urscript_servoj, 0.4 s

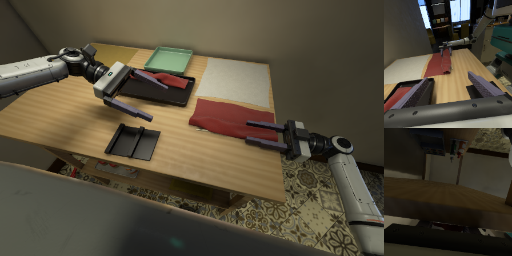R joints 19 26 -12 76 118 -86 -89, 457 -100 15, -1 100 0, -100 -1 0, 57. L joints 70 71 -82 89 -28 68 -94, 452 216 80, 1 -91 -41, -100 -1 -1, 126. Torso joints 314. Base. Head 14 54. Camera 140 18 423, 56 14 -81, 25 -97 0
servoj([0.3292, 0.4458, -0.2074, 1.3243, 2.0535, -1.5041, -1.5487]) # right
rq_move(142) # right
servoj([1.2156, 1.2340, -1.4388, 1.5556, -0.4852, 1.1820, -1.6355]) # left
rq_move(4) # left
set_torso([0.314])
set_base([0.000, 0.000, 0.0000])
set_head([0.2510, 0.9483])

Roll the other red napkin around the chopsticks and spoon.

servoj([0.3309, 0.4454, -0.2070, 1.3218, 2.0533, -1.5050, -1.5490]) # right
rq_move(156) # right
set_base([0.000, 0.000, 0.0001])
